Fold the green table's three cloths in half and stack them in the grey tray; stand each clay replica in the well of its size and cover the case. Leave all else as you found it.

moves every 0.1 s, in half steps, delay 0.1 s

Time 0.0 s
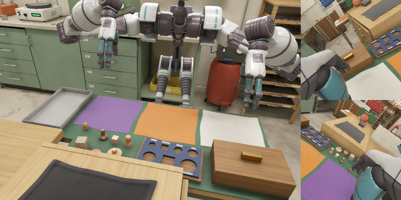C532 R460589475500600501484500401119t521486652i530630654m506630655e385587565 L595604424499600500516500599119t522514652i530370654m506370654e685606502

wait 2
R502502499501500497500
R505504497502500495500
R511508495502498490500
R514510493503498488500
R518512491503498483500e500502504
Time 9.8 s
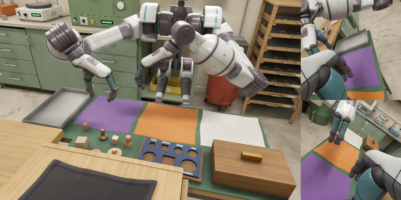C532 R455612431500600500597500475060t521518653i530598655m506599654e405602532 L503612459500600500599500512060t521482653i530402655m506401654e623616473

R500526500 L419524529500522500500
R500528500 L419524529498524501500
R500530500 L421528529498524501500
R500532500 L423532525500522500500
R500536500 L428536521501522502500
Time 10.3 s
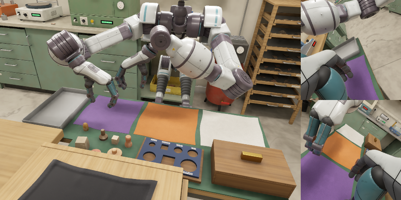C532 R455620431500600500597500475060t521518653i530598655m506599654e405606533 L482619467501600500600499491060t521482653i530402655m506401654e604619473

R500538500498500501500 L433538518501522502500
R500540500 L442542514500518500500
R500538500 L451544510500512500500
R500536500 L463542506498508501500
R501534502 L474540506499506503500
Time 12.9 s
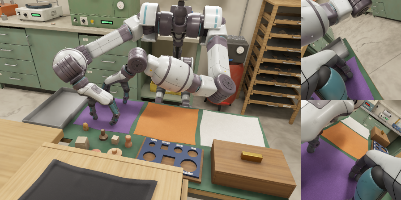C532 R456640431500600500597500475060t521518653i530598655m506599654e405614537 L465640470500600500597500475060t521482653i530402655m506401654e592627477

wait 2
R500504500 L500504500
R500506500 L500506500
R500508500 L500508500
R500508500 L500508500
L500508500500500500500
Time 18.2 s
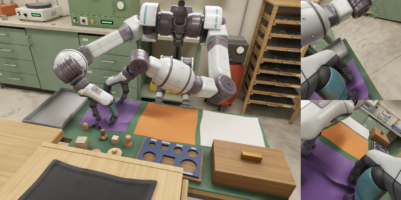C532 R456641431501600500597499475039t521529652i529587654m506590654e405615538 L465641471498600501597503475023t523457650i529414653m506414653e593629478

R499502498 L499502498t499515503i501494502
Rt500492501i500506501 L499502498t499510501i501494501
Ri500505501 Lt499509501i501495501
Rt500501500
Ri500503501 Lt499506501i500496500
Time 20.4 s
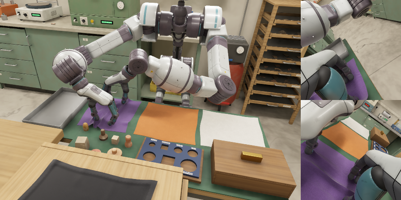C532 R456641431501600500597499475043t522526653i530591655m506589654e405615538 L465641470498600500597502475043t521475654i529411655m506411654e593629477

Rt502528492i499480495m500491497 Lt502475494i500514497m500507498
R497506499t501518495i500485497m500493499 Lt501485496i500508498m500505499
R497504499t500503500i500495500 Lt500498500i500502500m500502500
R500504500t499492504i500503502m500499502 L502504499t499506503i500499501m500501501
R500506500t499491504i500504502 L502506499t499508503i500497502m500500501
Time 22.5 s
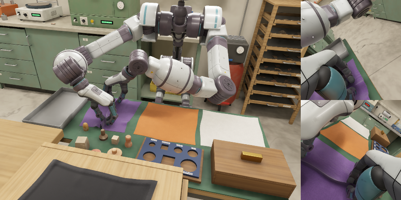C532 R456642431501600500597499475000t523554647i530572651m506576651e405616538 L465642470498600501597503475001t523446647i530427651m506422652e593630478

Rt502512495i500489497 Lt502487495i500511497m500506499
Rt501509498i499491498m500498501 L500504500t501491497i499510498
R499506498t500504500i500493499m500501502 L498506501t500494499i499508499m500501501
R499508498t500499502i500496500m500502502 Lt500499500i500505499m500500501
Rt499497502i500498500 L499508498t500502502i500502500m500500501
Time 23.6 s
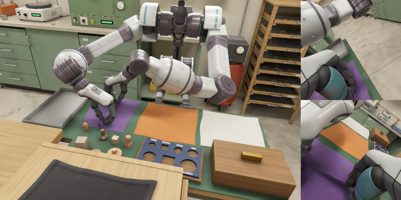C532 R456642431501600499597499475004t522548651i530572653m506573653e405616538 L465641471497600501597503475004t522451651i529428653m506426654e593630478

Rt501509497i500495498m500497499 L499510498t501491498i500505499m500503499
Rt502516494i500490496m500494498 Lt501485495i500509497m500505498
Rt502520492i500488495m500493497 L499508498t502480492i500514495m500507497
Rt503525489i499483494m500492497 Lt503474488i500519493m501509497
Rt503526488i499482493 Lt503473487i500520492m501508497
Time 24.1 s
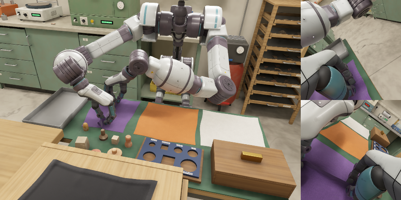C532 R456642431501600499597499475000t523553650i530571653m506568651e405616538 L465641470497600501597503475000t523447651i530428653m506430652e593630478

Rt503527487i499481492m500495498 Lt503472486i499521491m501508496
R497508499t503528487i500480492m501495498 Lt503471486
hold
Ri500479492m501494498
Rt503528486 Li499522491m500508497
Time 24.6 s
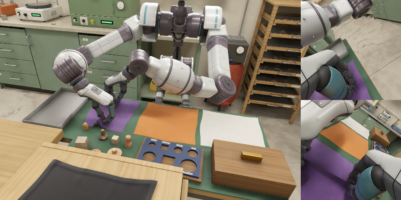C532 R456642431501600499597499475000t523553651i531570653m507566652e405616538 L465641470497600501597503475000t523447651i530428654m507431652e593630478

Ri498479491
Rt503529486i498479491m500494497 L499506498
Lt504471486
Ri501478491
Lt504470486i502523491
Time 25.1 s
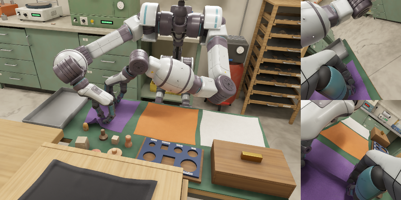C532 R456641432501600500597499475000t523553651i530570653m506565652e405616538 L465641471497600501597503475000t522447651i527428654m506432652e593630478

Rt503530486
hold
Lt502470485m500508497
Rt501530485m500496498
Lt501469485
R501506502 L500504504i495523490
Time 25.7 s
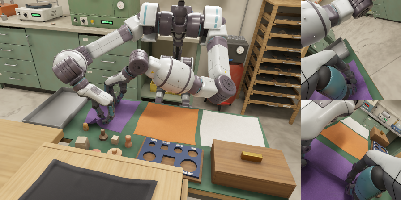C532 R456641431501600499597499475000t525553651i533570654m506563651e405615538 L465641470497600500597503475000t525447652i534429654m505435652e593629478

R500502504m500496498 L501500506
R501496506 L501494506499500498500
R501486506 L499484507t505469485i502525490
R501476506501500502500 L500476509499500498500
R501470506 L502472508m501506497
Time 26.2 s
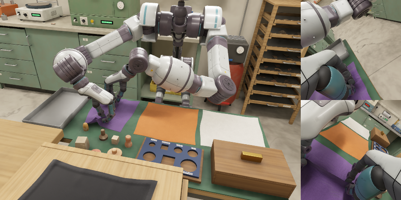C532 R456639433501600500597499475000t525554651i534570654m506563651e404615538 L465638472498600500597502475000t523446652i531428655m505436652e592628477

R502470504501500502500 L501472506500500496500i498525489
R501470502i495478490 L499470503t503468484
R500468500 L498470501
R499468498i497477490 L501470502500498500500
R499468498 L501470502
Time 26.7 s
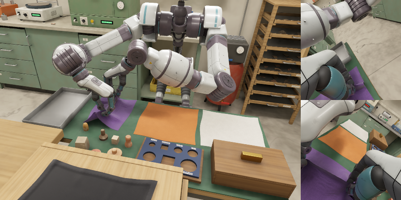C532 R456631433500600500597500475000t522554651i527571654m506562650e404612537 L466631472500600500597500475000t521446652i524428654m505436652e590623475

R499468498 L499468503
R499468498 L499470503
R499468498 L499470503
R501468497 L501470502
R501468497e499482494 L499468503
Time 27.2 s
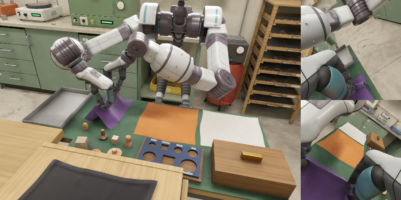C532 R456623433500600500597500475000t522554651i526571654m506562650e404609535 L466623472500600500597500476000t522446652i525428654m505436652e589619474

R501470497 L499468503
R499468498 L499468503
R499468498 L501470502
R499468498 L501468502
R501468497 L501468502
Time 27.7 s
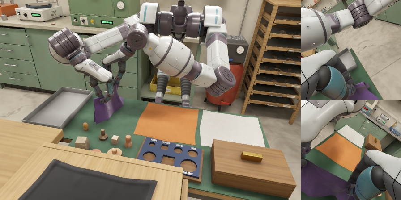C532 R456615433500600500597500475000t522554651i526571654m506562650e404605533 L466615472500600500597500476000t522446652i525428654m505436652e587614472

R501468497 L499468503
R499470498 L499470503
R499474498 L499472503
R499476498 L499478503
R499482498 L501484502e500484496
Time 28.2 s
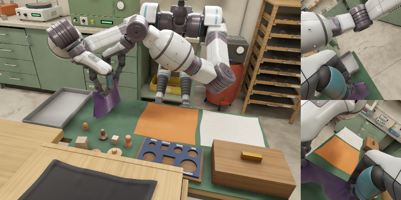C532 R456608433500600500597500475000t522554651i526571654m506562650e405602531 L465607472500600500597500476000t522446652i525428654m505436652e585610471

R499488498 L501490502
L501494502
hold
hold
L499500503
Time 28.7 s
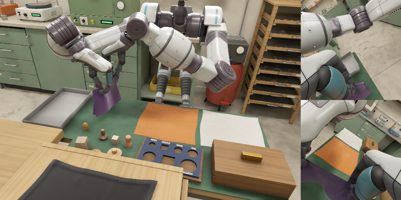C532 R456606433500600500597500475000t522554651i526571654m506562650e405601531 L466606472500600500597500476000t522446652i525428654m505436652e585608471

hold
hold
hold
hold
hold
R495498498 L495500503
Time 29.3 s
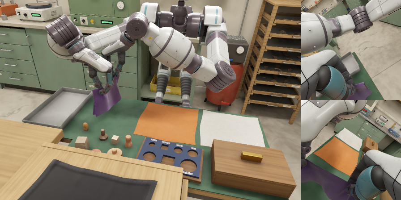C532 R456606433500600500597500475000t522554651i526571654m506562650e405601531 L466606472500600500597500476000t522446652i525428654m505436652e585608471

R488498499 L490500502
R479496499501500502500 L482498504501500502500
R473496499 L475496503
R465492501500500504500 L464496504502500504500
R456492501500500504500e490482507 L456494505500500504500
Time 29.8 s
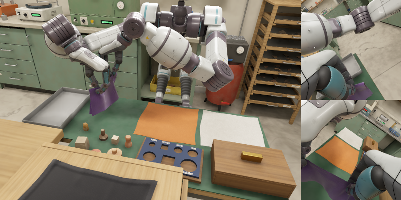C532 R452606434499600501597501476000t522554651i526571654m506562650e405600531 L461605472499600500597501476000t522446652i525428654m505436652e582608471

R448490502500498504500 L448494507501498506500
R445492501502498504500 L445494506e471476500
R445494501502498504500 L445496506503498505500e480462496
R445494501501500506500 L446494503501500506500e484452494
R444494502501500506500 L444496504501500506500e483456497
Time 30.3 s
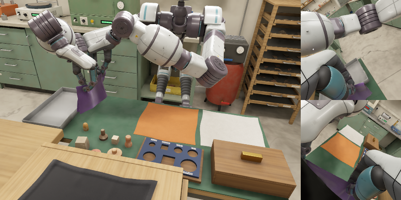C532 R438603434495600501597506477000t522554651i526571654m506562650e402596534 L447603473495600502597505477000t522446652i525428654m505436652e574600471

R444496504501500506500 L443498507501498506500e479454497
R444498502501498506500 L443500507501498506500e479456499
R444498502501498506500 L444500504502500508500e480458500
R444498502502500508500 L444500504502500510500e481462502
R442500503502500510500 L443502507502500510500e476466505
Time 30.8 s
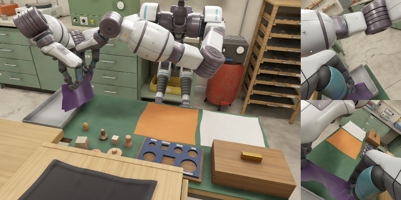C532 R425603436490600502597510478000t522554651i526571654m506562650e401593535 L434603474490600503597510477000t522446652i525428654m505436652e569591471

R442502503502500508500 L443502507502500508500e472466507
R440502504502500508500 L443502505502500508500e468466508
R440502504502500510500 L441502506501500511500e473468508
R442500503502500510500 L443502505501500511500e469470510
R444502504502500508500 L443502507502500510500e468470513
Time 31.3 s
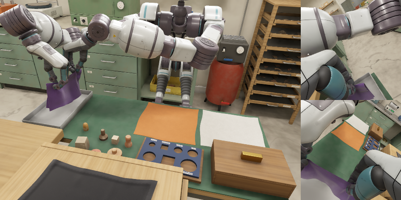C532 R408603437482598504596518478000t522554651i526572654m506562650e399589536 L417603476483598504596518477000t522446652i525428654m505436652e560580473

R444502504502500508500e494476505 L445502506502498510500e468472513
R446502503502500510500m501496499e493468508 L446504508502498508500e469474514
R449502504502500510500e494472505 L450504506500500509500e469478514
R451504503502500510500 L452506507501500511500e473480513
R453510504501500511500 L456512505503500512500e476486511
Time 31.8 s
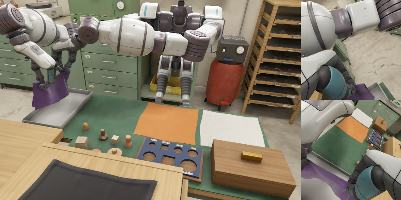C532 R395604438475597506594525478000t523554651i526571654m506562650e398583537 L404604477476597506594525478000t522446652i525428654m505436652e551573477

R461522503501500511500 L461522505503500512500e480496509
R466530503502500510500 L465532505501500511500e482516509
R472534502502500508500 L471534505500500509500e486528507
R478530501502500508500 L479530503502500508500e491530504
R487522500 L486522504
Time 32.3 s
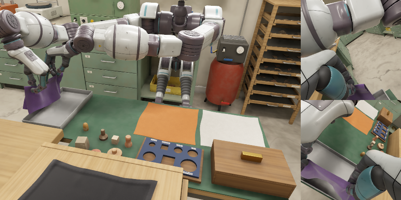C532 R386611439468594508592533478000t523554651i526572654m506562651e397584539 L395611478468595507592532478000t522446652i525428654m505436652e547577479

R493510499 L491514504502500504500
hold
hold
hold
R499500498501500502500
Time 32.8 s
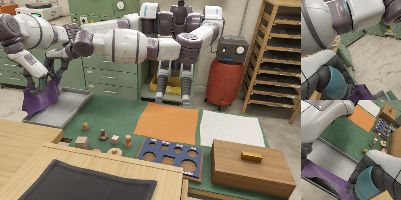C532 R385612439467594508592534478000t523554651i526572654m506562651e397584539 L394612478467594508592534479000t522446652i525428654m505436652e546579480

hold
hold
R502500499
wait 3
R502502499 L503502501
R504502498 L504504500
R508506498 L506506499
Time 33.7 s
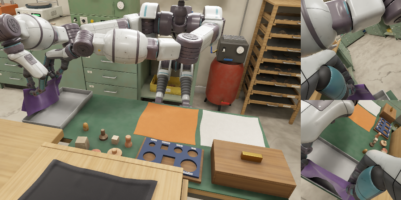C532 R385612440466594508591534479000t523554651i526572654m506562651e397585539 L394612478467594508592534479000t522446652i525428654m505436652e547579479

R512508497 L511508499
R516512497 L515512499
R521514497 L519516498
R522518496 L519518498
R521518497 L520520495
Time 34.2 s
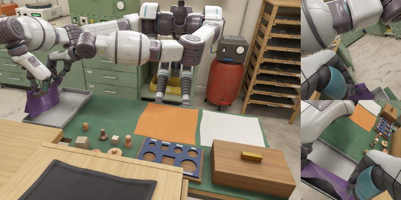C532 R389615439466594508591535479000t523554651i526572654m506562651e397587539 L398615478467594508592534479000t522446652i525428654m505436652e551581477

R521520497 L521520497500500500500
R521520497 L521520497
R519520498499500498500 L521518497
R519520498 L519518498e523506492
R519522498 L517520499e521504492
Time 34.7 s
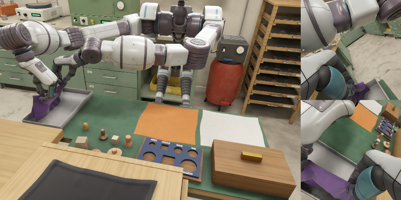C532 R394620438467594508592534478000t523554651i526572654m506562651e397590540 L403620477467594508591534479000t522446652i525428654m506436652e556583475

R519522498 L519522498
R519520498 L519522498500500500500
R519520498 L518522496
R517520499 L519520498
R517522499 L519520498
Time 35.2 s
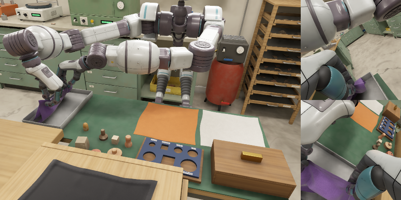C532 R399625438467594508592534478000t523554651i526572654m506562651e397593541 L407625476466594507591534479000t522446652i525428654m506436652e562586473

R519520498 L519520498
R521520497 L519520498
R521520497 L521520497
R519520498 L521520497e519506493
R519520498e499504503 L519520498e517504494
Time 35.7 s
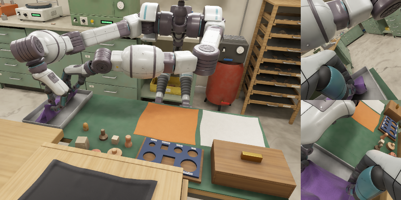C532 R404630437467594508592534478000t523554651i526572654m506562651e397596541 L412630475466594507591534479000t522446652i525428654m506436652e567589472

R517518499 L516518497
R514514498 L514514498
R513510499 L513512499
R508508498 L508508498
R504504500 L504506500
